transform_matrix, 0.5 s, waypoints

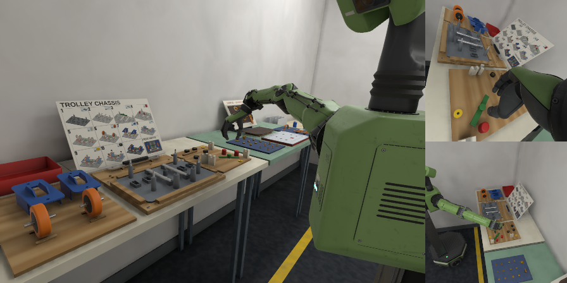R 411 -666 115, 0 5 -100, 90 43 2, 35, tips 15 22 125, 23 72 125, 7 72 125, -10 40 66. Base. Camera 225 426 383, 24 -93 -26, -96 -27 6
matrix: -0.428 0.904 -0.004 0.411 0.903 0.428 0.045 -0.666 0.043 0.016 -0.999 0.115; gripper: 0.035; thumb: 0.015 0.022 0.125; index: 0.023 0.072 0.125; middle: 0.007 0.072 0.125; ring: -0.010 0.040 0.066
base: 0.000 0.000 0.000

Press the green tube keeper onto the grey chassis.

matrix: -0.427 0.904 -0.009 0.415 0.903 0.427 0.035 -0.661 0.036 0.007 -0.999 0.083; gripper: 0.036; thumb: 0.015 0.021 0.125; ring: -0.010 0.041 0.065
